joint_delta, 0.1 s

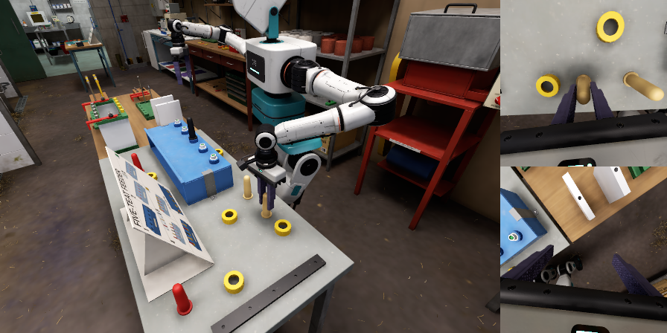R joints 136 75 -119 100 -77 103 53, 400 -439 275, 0 0 -100, -50 -87 0, 128. L joints 87 99 -106 124 -100 75 45, 286 442 51, 0 0 -100, 32 -95 0, 30. Torso joints 358. Base. Camera 529 1015 643, -26 -78 -57, -94 34 -4

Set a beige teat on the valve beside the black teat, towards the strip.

L500500500500500500500495 B500500500
